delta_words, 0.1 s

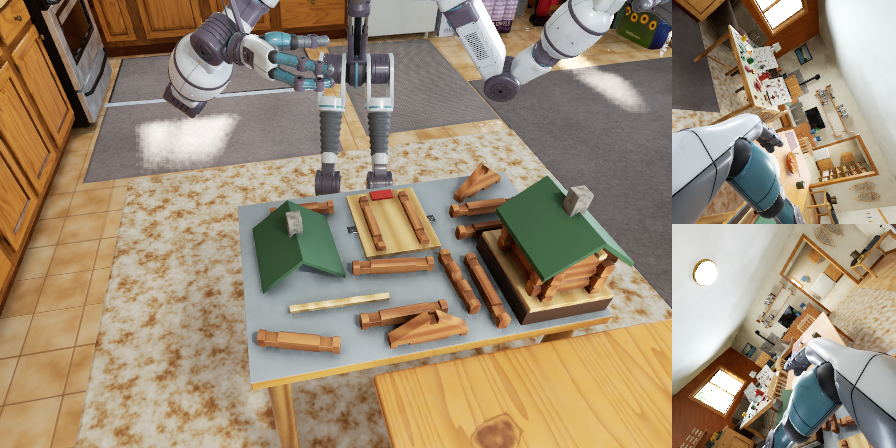R -26 381 865, 100 5 7, 6 3 -100, 119, tips 21 -14 152, 30 130 154, 6 130 155. L 729 361 1007, -51 -1 -86, -83 -28 49, 119, tips 21 12 152, 30 -128 154, 6 -129 154. Base. Camera 823, 0 69 72, 100 0 0

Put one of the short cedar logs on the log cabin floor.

R left 5 down 1 near 1 tipnear 3 ccw 1 tipleft 4t500500500i500500500 L left 27 down 10 near 16 tipaway 1 cw 2 tipright 3 close 16t500490501i500510501m500511500 B500500500
